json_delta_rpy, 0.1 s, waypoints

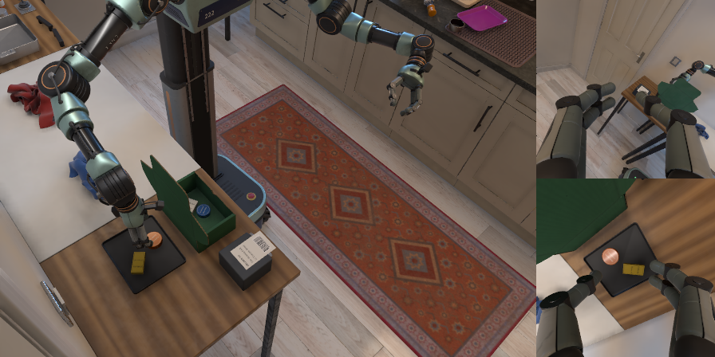R 399 -571 185, 2 15 -99, 80 -59 -8, 66, tips 0 -42 145, 12 41 146, -12 41 146. L 675 187 344, 33 -92 -22, -82 -39 42, 28, tips 0 23 145, 12 -22 147, -12 -22 147. Base. Camera 1044 -842 1281, -39 47 -80, 72 69 5

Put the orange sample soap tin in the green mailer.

{"right": {"position": {"x": -31.8, "y": 16.0, "z": -68.8}, "rotation": {"roll": -2.4, "pitch": -1.8, "yaw": -0.9}, "thumb": {"thumb_x": 0.0, "thumb_y": 0.3, "thumb_z": 0.0}, "index": {"index_x": 0.0, "index_y": -0.3, "index_z": 0.0}, "middle": {"middle_x": 0.0, "middle_y": -0.3, "middle_z": 0.0}}, "left": {"position": {"x": 0.5, "y": 0.2, "z": -0.2}, "rotation": {"roll": -0.1, "pitch": 0.0, "yaw": -0.2}, "grip": 0.21, "thumb": {"thumb_x": 0.0, "thumb_y": -0.3, "thumb_z": 0.7}, "index": {"index_x": 0.0, "index_y": 0.0, "index_z": 0.4}, "middle": {"middle_x": 0.0, "middle_y": 0.0, "middle_z": 0.4}}, "base": {"forward": 0.5, "left": 0.3, "turn_left": 0.0}}
